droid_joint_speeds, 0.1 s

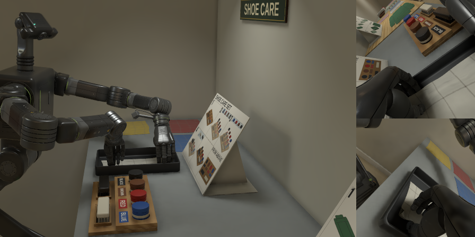R joints 89 58 -95 116 112 -55 -53, 371 -141 29, 0 3 -100, -16 99 3, 23, tips 15 28 124, 21 66 125, 4 66 125, -13 66 122, -28 66 110. L joints 82 4 -77 59 91 -60 -33, 558 -112 31, 0 -1 -100, -15 99 -1, 25, tips 15 -26 125, 21 -67 125, 4 -66 125, -12 -65 121, -27 -68 110. Torso joints 233. Base. Camera 614 -1628 602, 1 97 -25, 100 -1 0

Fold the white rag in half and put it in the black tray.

[0.02, -0.02, 0.01, 0.00, 0.01, -0.01, 0.03, 0.75, 0.000, 0.000, 0.000, 0.000, 0.000, 0.000, 0.000, 0.000, 0.000, 0.000, 0.000, 0.000, 0.007, 0.010, 0.005, 0.01, -0.01, 0.00, 0.01, 0.00, -0.01, 0.02, 0.72, 0.000, 0.000, 0.000, 0.000, 0.000, 0.000, 0.000, -0.015, 0.002, 0.000, 0.000, 0.000, 0.000, 0.000, 0.000, 0.000, 0.000, 0.000, 0.00]
